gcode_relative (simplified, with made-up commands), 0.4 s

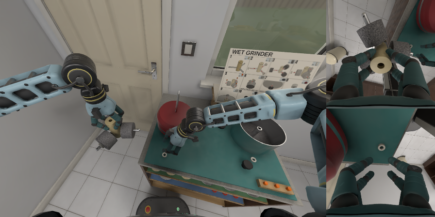R 363 -25 935, -3 41 -91, -100 6 6, 31, tips 19 -23 131, 19 23 131, -19 24 131, -19 -23 131. L 387 199 1091, 0 0 -100, 11 -99 0, 18, tips 19 18 130, 19 -17 130, -19 -16 130, -19 16 130. Base. Camera 136 1 1444, 68 -1 -73, -1 -100 0

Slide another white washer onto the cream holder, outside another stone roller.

T1 G91 G1 X-5.1 Y23.5 Z-25.9 A-13.5 B-0.7 C2.9 S30.5
T2 G91 G1 X0.0 Y0.7 Z-0.1 A-0.1 B0.0 C0.0 S3.1
